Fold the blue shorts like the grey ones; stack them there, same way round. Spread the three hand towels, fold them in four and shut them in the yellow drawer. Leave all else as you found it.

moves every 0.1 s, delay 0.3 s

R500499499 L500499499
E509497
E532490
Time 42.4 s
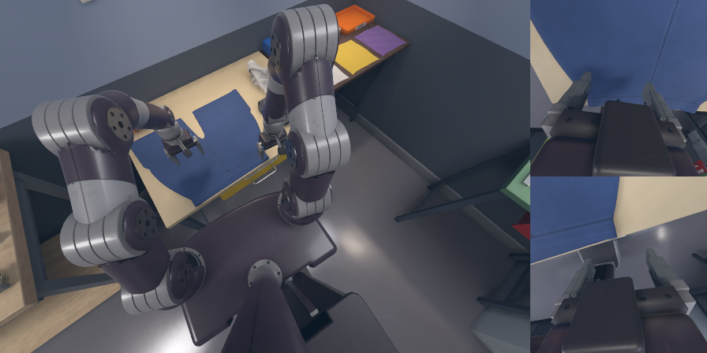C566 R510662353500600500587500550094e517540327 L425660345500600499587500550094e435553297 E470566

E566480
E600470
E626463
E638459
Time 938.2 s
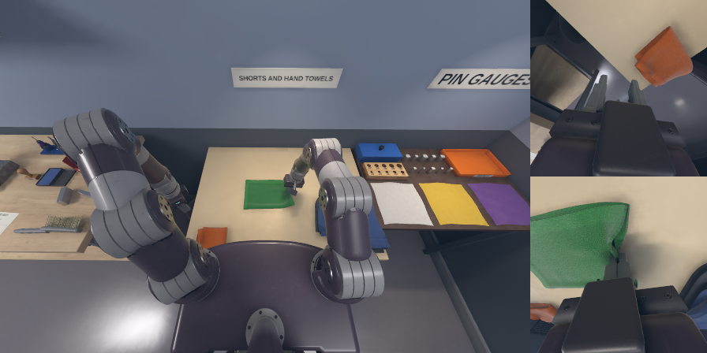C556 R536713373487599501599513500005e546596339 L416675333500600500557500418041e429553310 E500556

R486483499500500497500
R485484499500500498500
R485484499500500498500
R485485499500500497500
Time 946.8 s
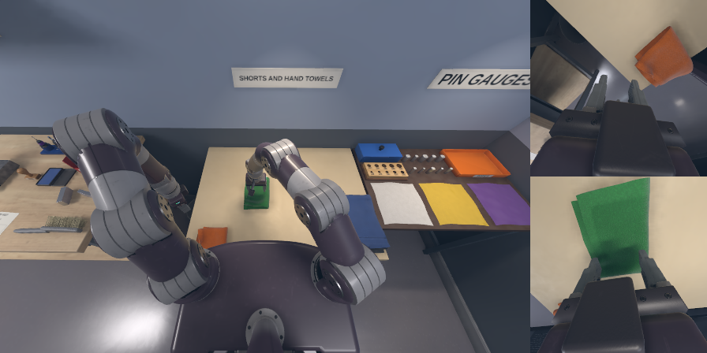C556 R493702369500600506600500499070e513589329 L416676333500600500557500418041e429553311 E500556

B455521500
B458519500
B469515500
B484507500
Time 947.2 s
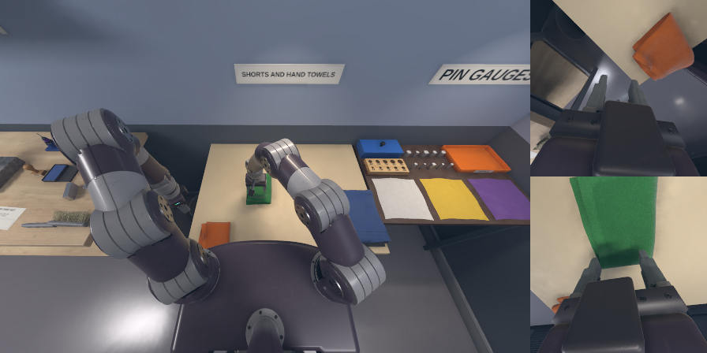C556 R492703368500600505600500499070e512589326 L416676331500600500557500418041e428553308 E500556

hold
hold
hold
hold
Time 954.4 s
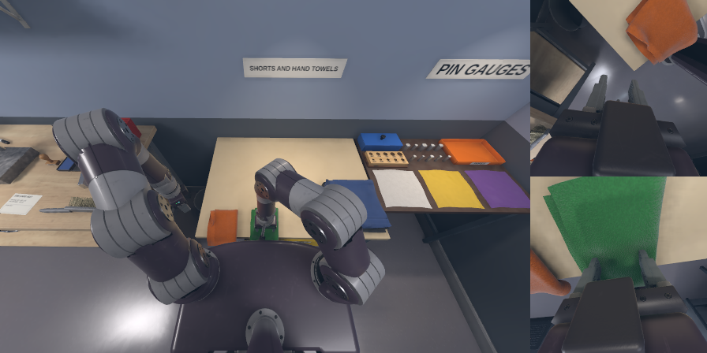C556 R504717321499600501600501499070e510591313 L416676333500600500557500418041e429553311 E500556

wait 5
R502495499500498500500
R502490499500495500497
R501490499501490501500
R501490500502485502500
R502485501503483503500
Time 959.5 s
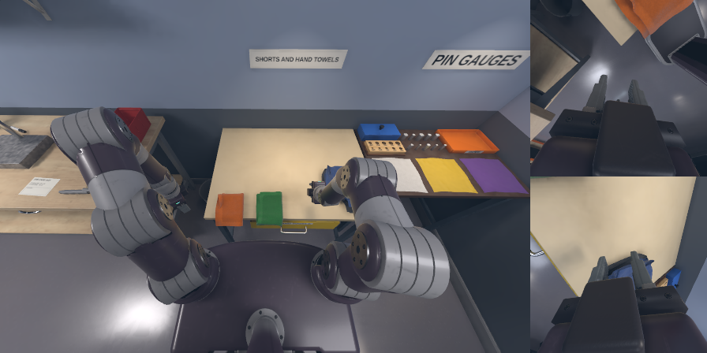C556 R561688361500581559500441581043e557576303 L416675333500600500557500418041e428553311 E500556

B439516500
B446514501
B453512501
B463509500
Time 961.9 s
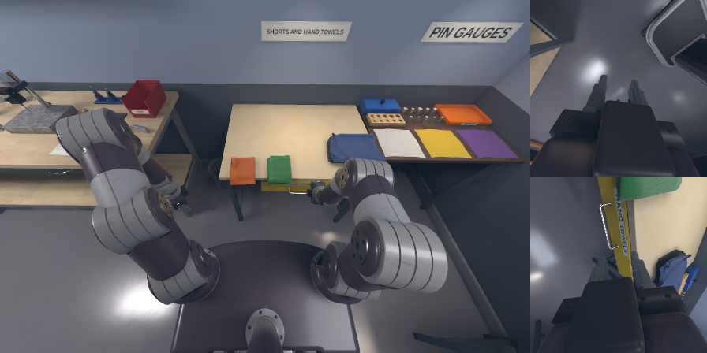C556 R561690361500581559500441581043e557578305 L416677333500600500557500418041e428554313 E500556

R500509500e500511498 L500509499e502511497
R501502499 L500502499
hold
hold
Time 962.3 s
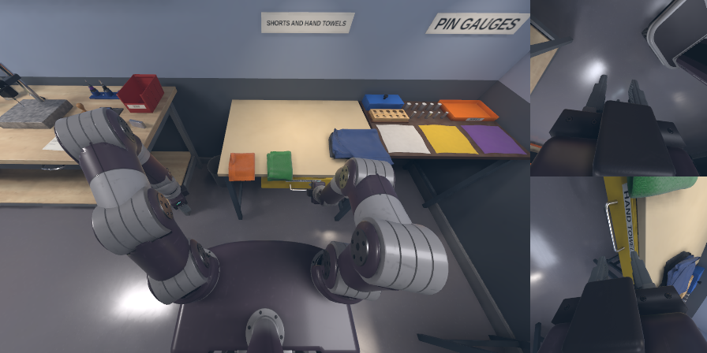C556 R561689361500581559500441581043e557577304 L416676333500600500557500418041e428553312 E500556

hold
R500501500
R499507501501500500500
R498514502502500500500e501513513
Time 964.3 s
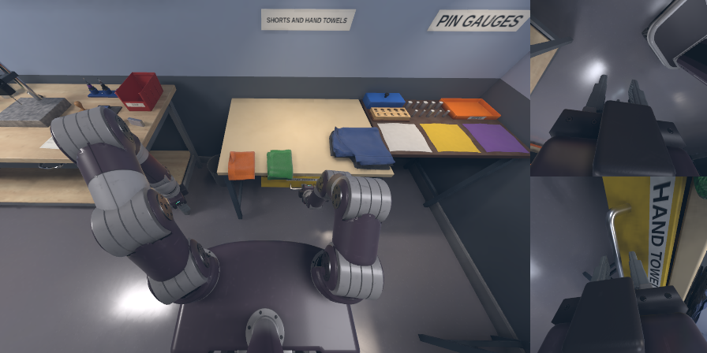C556 R559721381501571570500430571037e556613322 L416675333500600500557500418041e429552311 E500556

hold
hold
hold
R500499500
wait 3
R500499499500500500463
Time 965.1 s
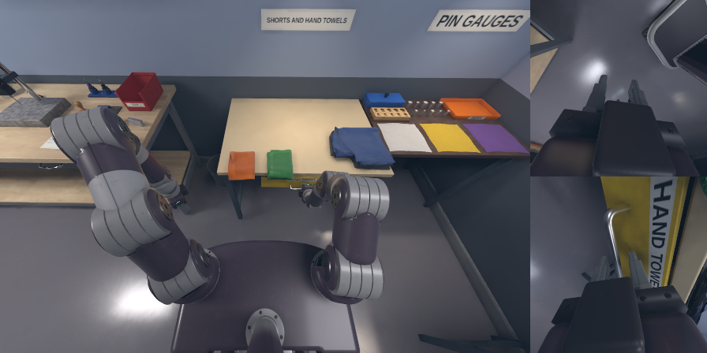C556 R559722382501571571500429571037e556614322 L416675333500600500557500418041e429552311 E500556

hold
hold
hold
hold
hold
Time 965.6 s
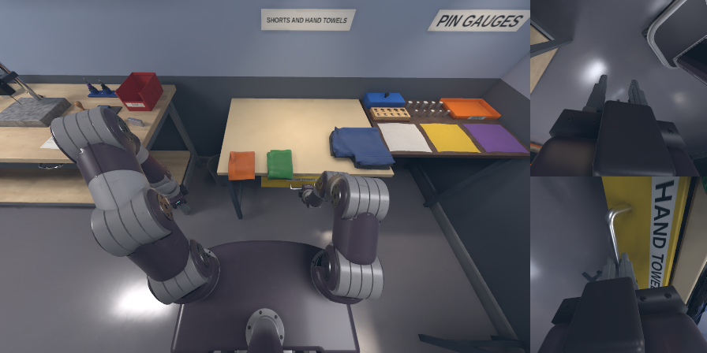C556 R559722382501571570500430571012e556614322 L416675333500600500557500418041e429552311 E500556

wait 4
R501497499
R501497495500500500500
R502496489499500500500
R502496481497500500500
R501497473496500500500
R501498469496501500500
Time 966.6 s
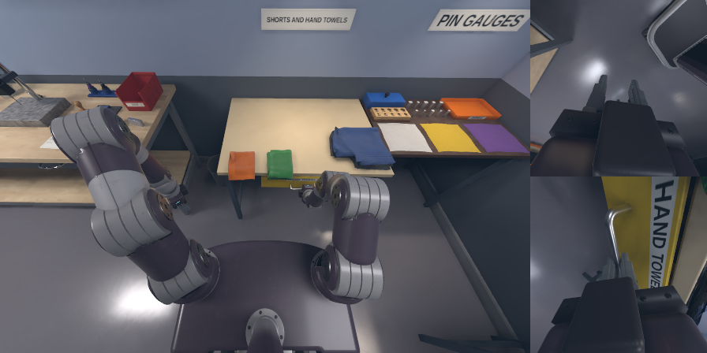C556 R559722381501571570501430571012e556614321 L416675333500600500557500418041e429552310 E500556

R501498465495501500500
R501499461493501500500
R501499459492501500500
R501500456492501500500
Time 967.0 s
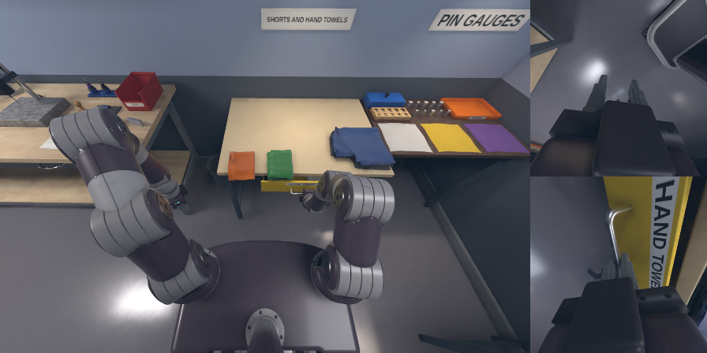C556 R559722372501574567501433574012e557611320 L416675332500600500557500418041e428552310 E500556

R501500455491501500500
R501501455490501501500
R501502456490501501500
R501502455491502501500
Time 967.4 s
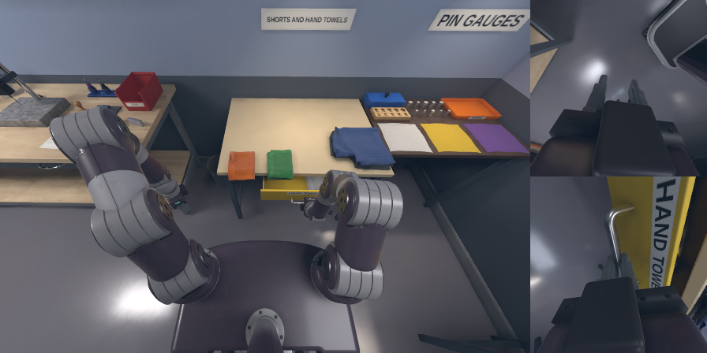C556 R559722356501580560501440580012e557607317 L416675333500600500557500418041e429552310 E500556

R500503457491502501500
R500503460491502501500
R500503462491502501500
R500504464492502501500
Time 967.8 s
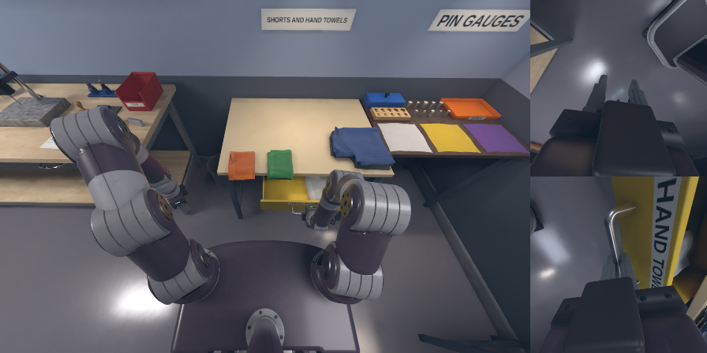C556 R559722341501586550501450586012e558603315 L416675333500600500557500418041e429552310 E500556

R500504468492502501500
R499503472491502501500
R499503477492502501500
R499503481494502502500
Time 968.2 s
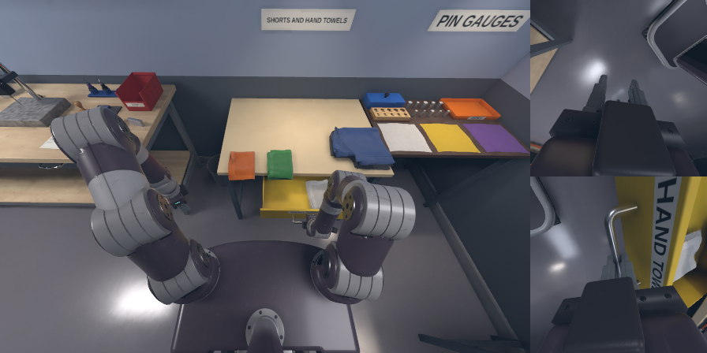C556 R558722330502590543501457590012e559602313 L416675333500600500557500418041e429552311 E500556

R499503484
hold
hold
hold
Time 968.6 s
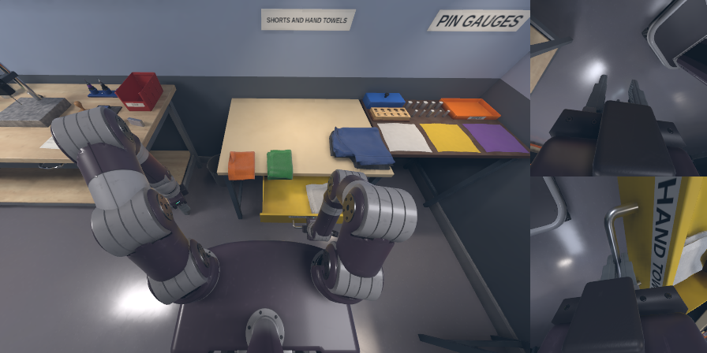C556 R558722324503593537501463593012e558600313 L416675333500600500557500418041e429552311 E500556

R501499499500500500500
hold
hold
hold
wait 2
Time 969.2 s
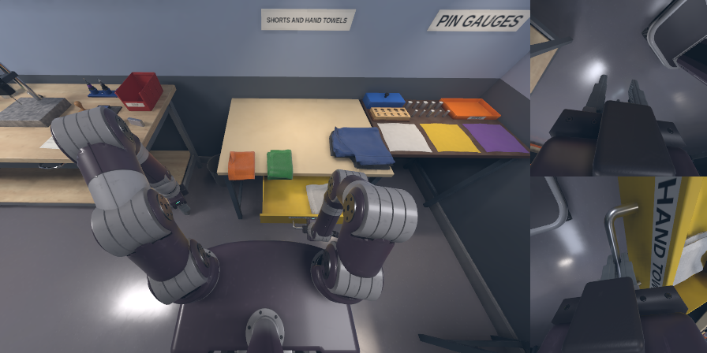C556 R558722324503593537501463593012e558600313 L416675333500600500557500418041e429552311 E500556

hold
hold
R500500499500500500522
hold
hold
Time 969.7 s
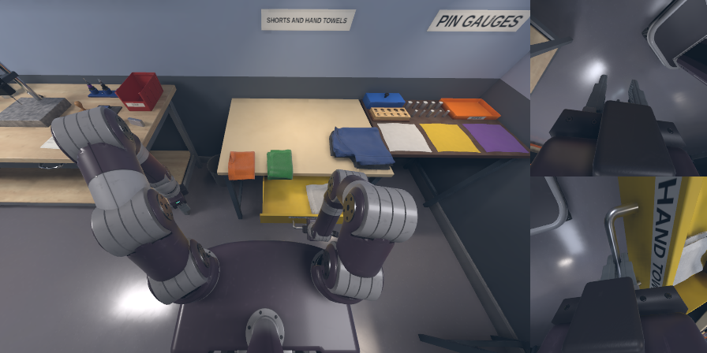C556 R558722324503593537501463593012e558600313 L416675334500600500557500418041e429552311 E500556

hold
R500497498498500501500
R500490492489501503500e504482508 Le500500499
R500480488483501503500e504469511 Le500500498
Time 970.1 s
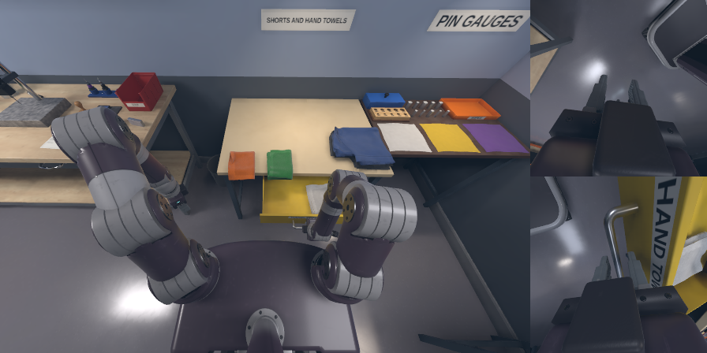C556 R558722324503593537501463593034e558600313 L416675333500600500557500418041e429552311 E500556

R501469490483500502503
R501462494487500501500
R501456500491500500500
R501455507495500500503
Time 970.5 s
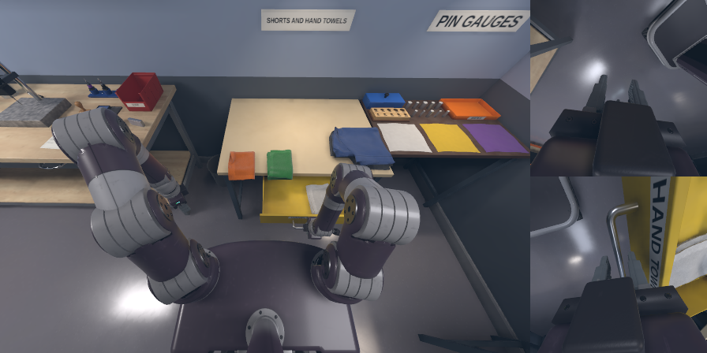C556 R558719322500597525503475597034e559594316 L416675334500600500557500418041e429553311 E500556

R500465519502500500500
R498479530509500500505
R494487541514500500500
R491491547516500500504
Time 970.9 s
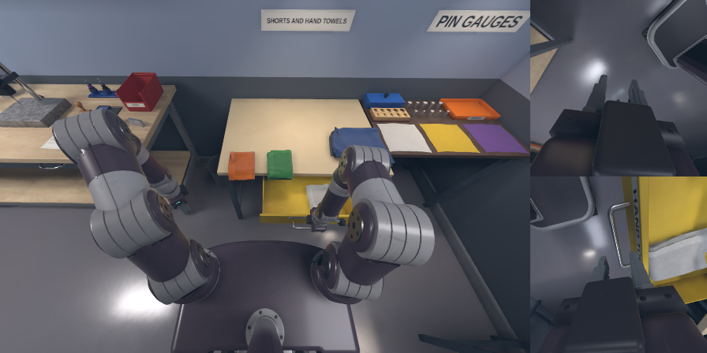C556 R558702322500599512503488599040e558575313 L416675333500600500557500418041e429553311 E500556

R489495543517500501500
R487497536517499501505
R484498530518499500500
R482499528518500500504
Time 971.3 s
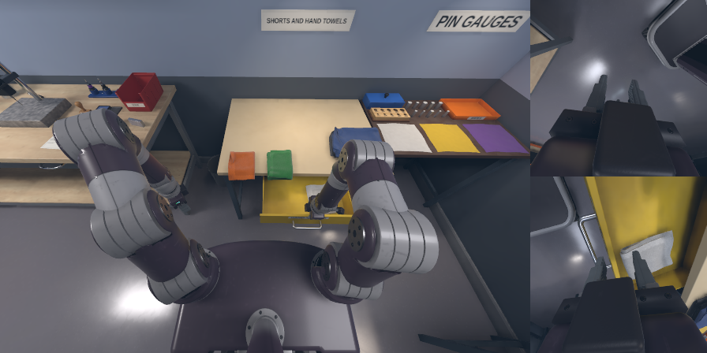C556 R556695338500596528503472596049e555571312 L416675333500600500557500418041e429553311 E500556

R481500525518500500500
R481500522518500500504
R480500519518500500500
R480500516517500501500
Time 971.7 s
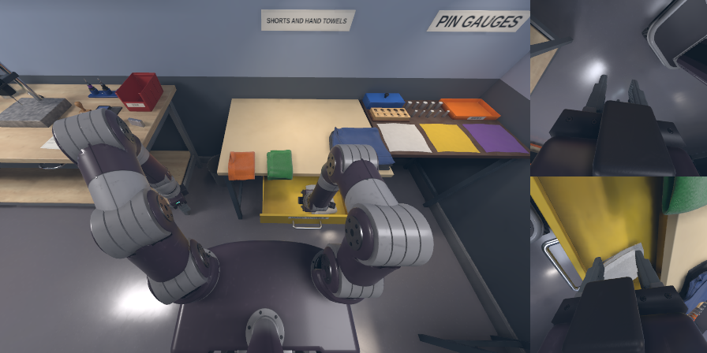C556 R550695352500586551502449586058e550576313 L416675333500600500557500418041e429553311 E500556

R479500514518500501500
R479500513518499500504
R478500512518499500500
R478501510517500500503
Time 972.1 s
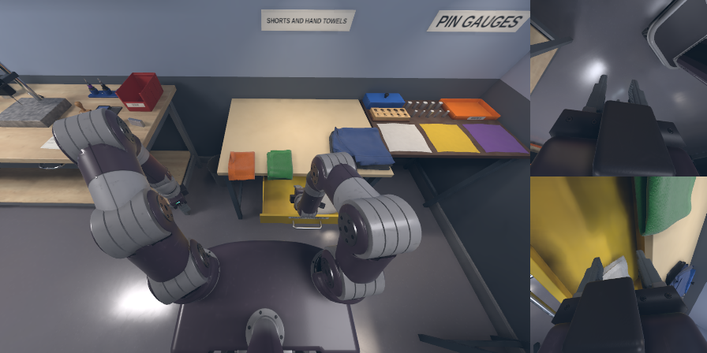C556 R542695361500571570503430571062e542585314 L416675333500600500557500418041e429553311 E500556

R477501508517500500500
R478501506517500500500
R481501504514500500500
R486501502510500500500
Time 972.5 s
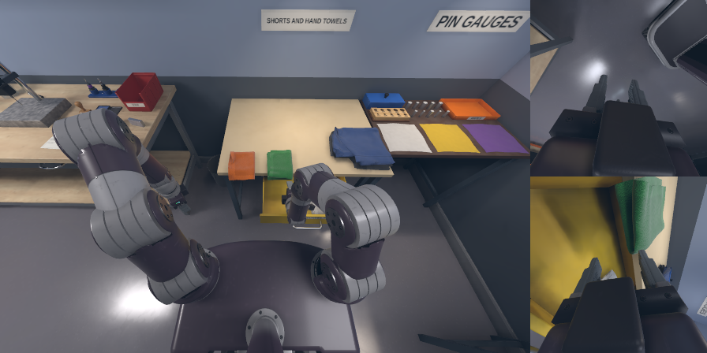C556 R533696367500552586502414552069e533597314 L416675333500600500557500418041e429553311 E500556

R493500500506500501500
hold
hold
hold
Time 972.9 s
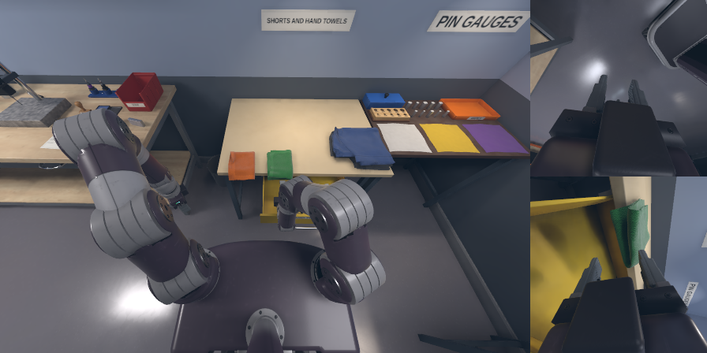C556 R525696369501534594502406534069e526608312 L416675333500600500557500418041e429553311 E500556

hold
R501499501500500499507
R502499510502500498500
R503498521504500498500
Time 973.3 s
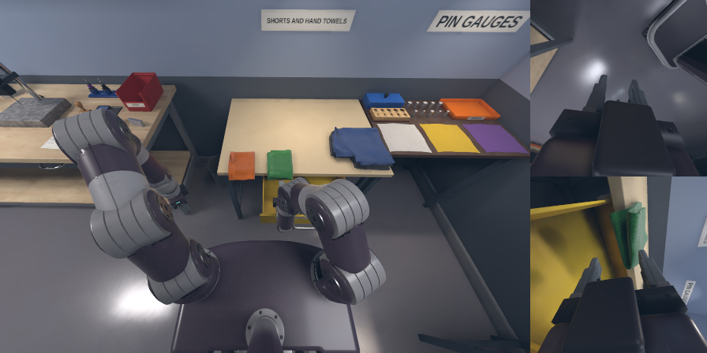C556 R524696369500532595502405532069e525609311 L416675333500600500557500418041e429553311 E500556

R502498528
R501499530
R501498530501500500500
R501499527
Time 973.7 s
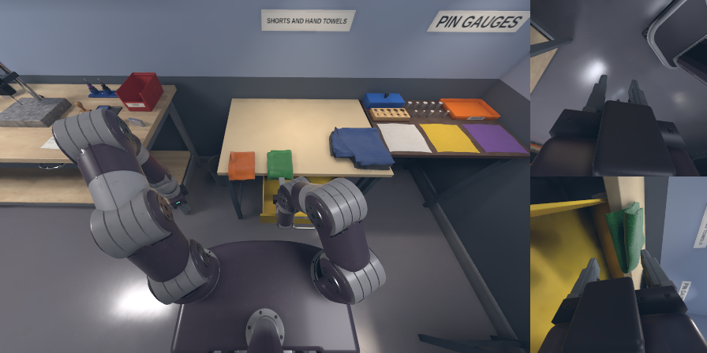C556 R525696375501529596500404529076e526611313 L416675333500600500557500418041e429553311 E500556

R501499523
R501498517500500500485
R501497508
R501496500500500500472
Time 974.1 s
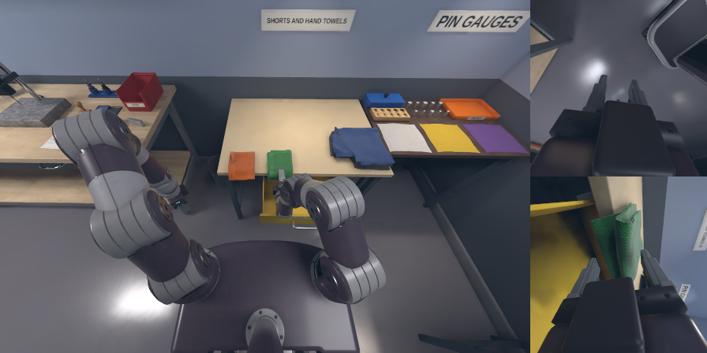C556 R525696388501527596500404527076e529613318 L416675333500600500557500418041e429553311 E500556

R500495497
R500495497500500500490
R501496497500500500486
R501497497500500500490
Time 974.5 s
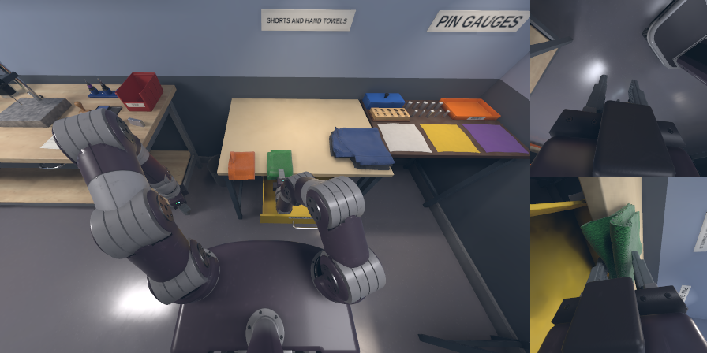C556 R525695391501528596500404528046e530613319 L416675333500600500557500418041e429553311 E500556

R501496497500500500490
R501496497500500500490
R501497497500500500490
R500498497500500501491
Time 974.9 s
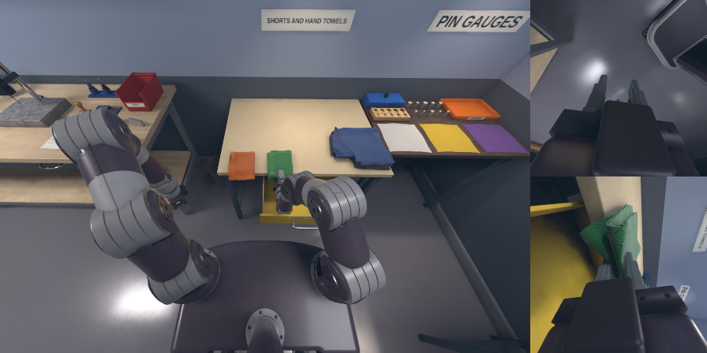C556 R525694390501528596500404528022e530611319 L416675333500600500557500418041e429553311 E500556

R500499498500500501492
R501499499500500500493
R501499499500500500494
R501499499501500500494
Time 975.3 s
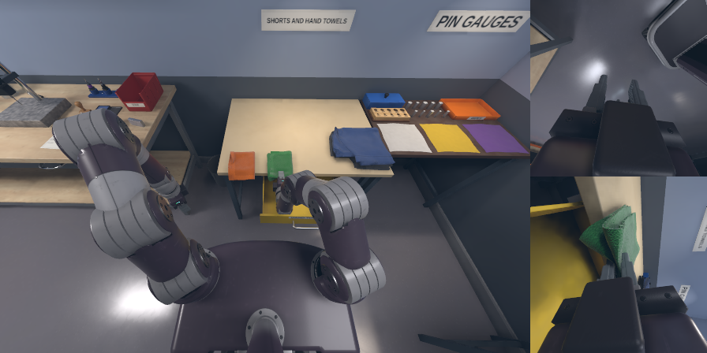C556 R525693389501528596500404528013e530610318 L416675333500600500557500418041e429553311 E500556

hold
hold
hold
hold
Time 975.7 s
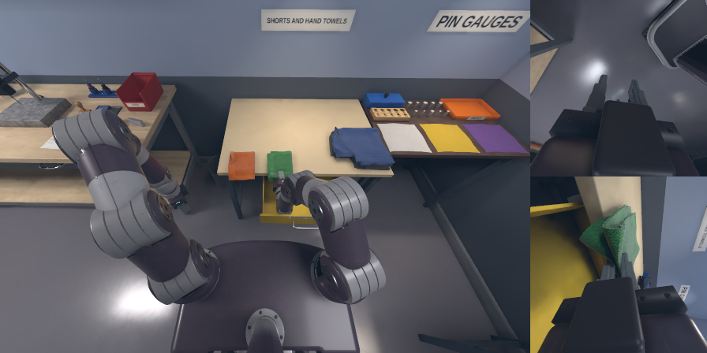C556 R525693389501528596500404528013e530610318 L416675333500600500557500418041e429553311 E500556

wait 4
R501493499500500500500
R501486499499500500500
R501478499498500501500
R501474501498500501500
R500471503497499500500
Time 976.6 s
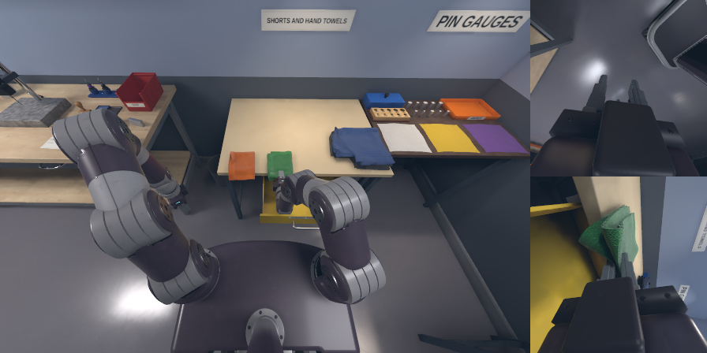C556 R525691389501528596500404528013e530609318 L416675333500600500557500418041e429553311 E500556

R500471504497498500500
R501471505496498500500
R501472506496497500500
R501472506496496500500
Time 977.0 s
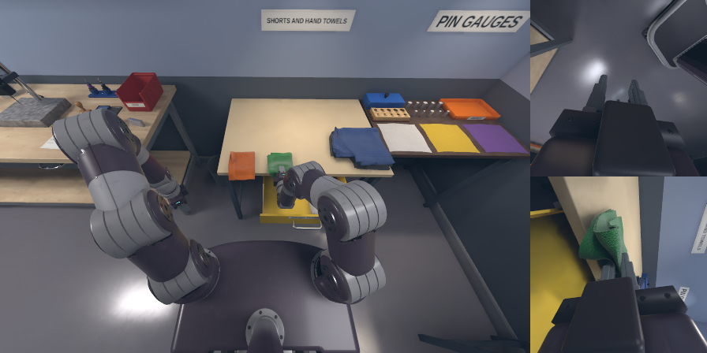C556 R525681390500533595500405533013e531598317 L416675333500600500557500418041e429553311 E500556

R501471505495495500500
R500468503495494500500
R500466502496492499500
R500470502496491499500
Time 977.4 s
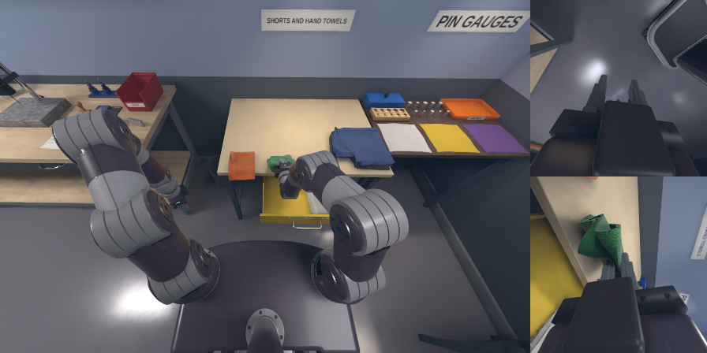C556 R525670392495538592498408538013e534585315 L416675333500600500557500418041e429553311 E500556

R500475502496491499500
R499485499497489499500
R498491497499487500500
R498496494499486500500
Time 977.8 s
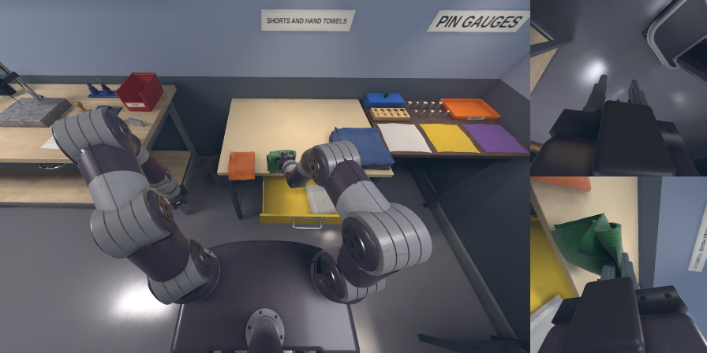C556 R524657394485544589493410543013e539572311 L416675333500600500557500418041e429553311 E500556

R498496493499486499500
R497496491500486499500
R497497489500486499500
R496498487500486499500
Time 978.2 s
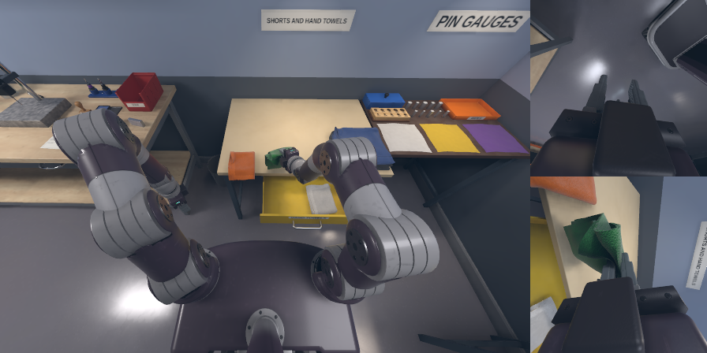C556 R523654392470546584485411543013e544567310 L416675333500600500557500418041e429553311 E500556

R496498486500486499500
R496498485500485500500
R496498485499485500500
R497499486500486499500
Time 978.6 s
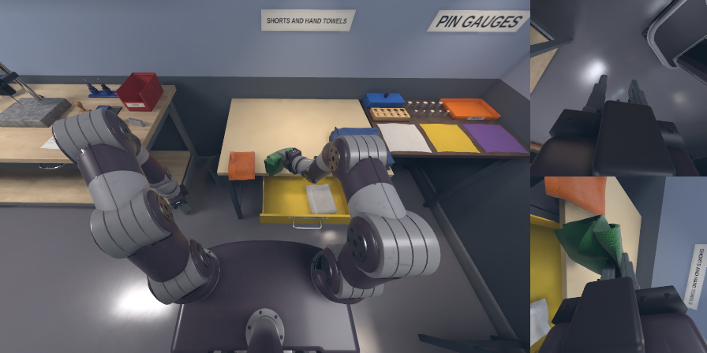C556 R522653388455546576476411539013e548566310 L416675333500600500557500418041e429553311 E500556

R497499486500486499500
R496499487500485499500
R496500487500485499500
R496501487500485499500
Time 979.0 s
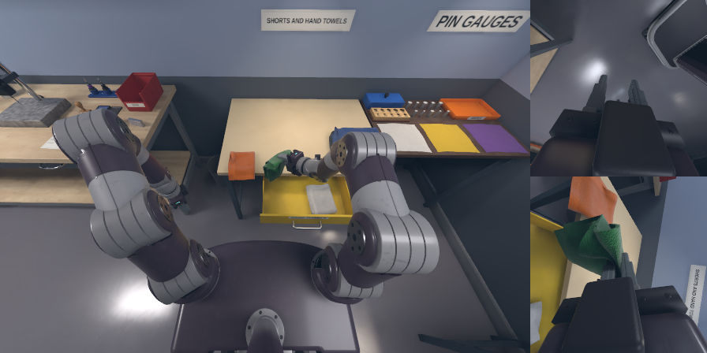C556 R520653382440547565469412535013e552565311 L416675333500600500557500418041e429553311 E500556

R496501487500486500500
R496502487501486500500
R495504487501486500500
R495504487501486500500
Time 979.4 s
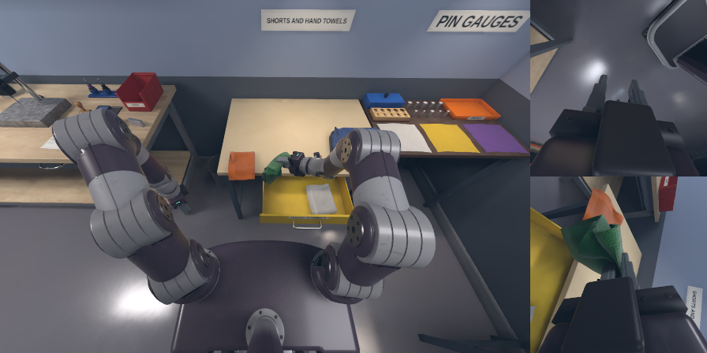C556 R518653377428547551462412528013e555565313 L416675333500600500557500418041e429553311 E500556

R495505487500486499500
R495505487500486499500
R494506486501485500500
R494507486501486500500
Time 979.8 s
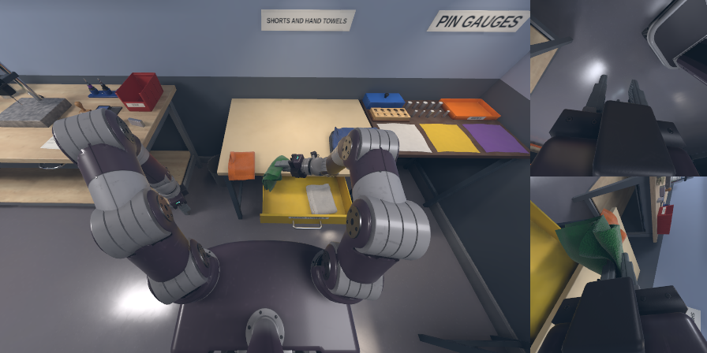C556 R516655371419547536458412520013e558567316 L416675333500600500557500418041e429553311 E500556

R494507486501486500500
R494508486501486500500
R494509486501486499500
R495507488501488499500
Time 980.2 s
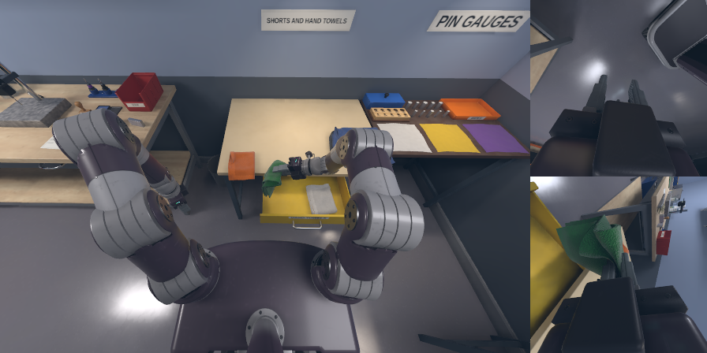C556 R513658366414547519454412511013e558570320 L416675333500600500557500418041e429553311 E500556

R496505491500491500500
R498502495500495500500
R500500498
R501499499501499500500
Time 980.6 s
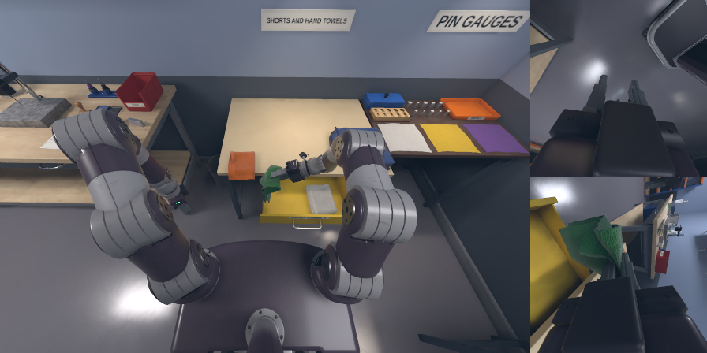C556 R511661361412547503453412502013e558574323 L416675333500600500557500418041e429553310 E500556

hold
hold
hold
hold
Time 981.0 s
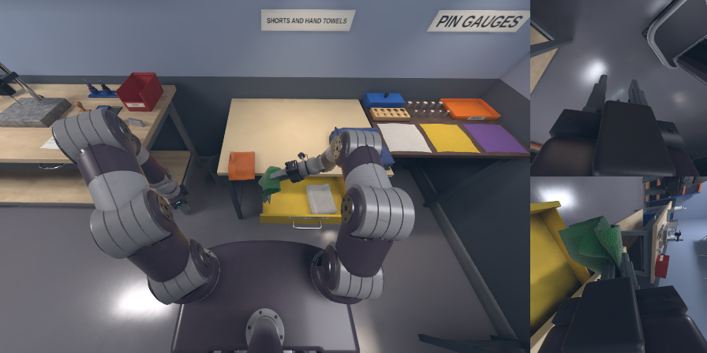C556 R510662360412547500453412501013e557575324 L416675333500600500557500418041e429553311 E500556

hold
hold
hold
hold
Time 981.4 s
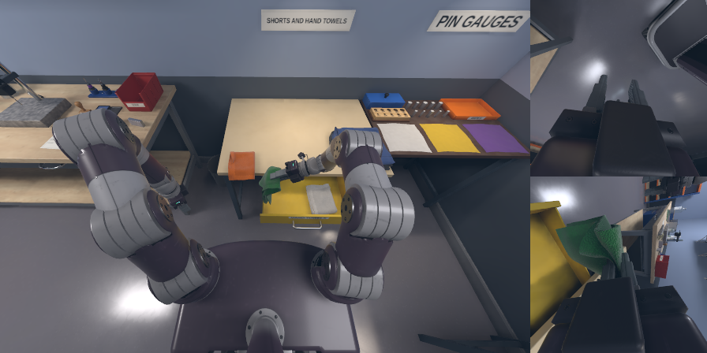C556 R510662360412547500453412501013e557576324 L416675333500600500557500418041e429553311 E500556

hold
hold
hold
hold
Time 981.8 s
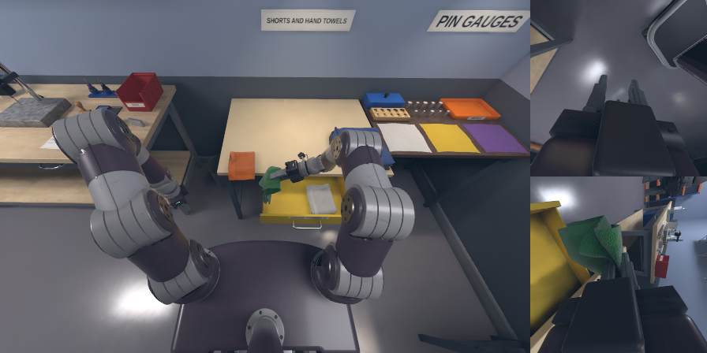C556 R510662360412547500453412501013e557576324 L416675333500600500557500418041e429553311 E500556

hold
hold
hold
hold
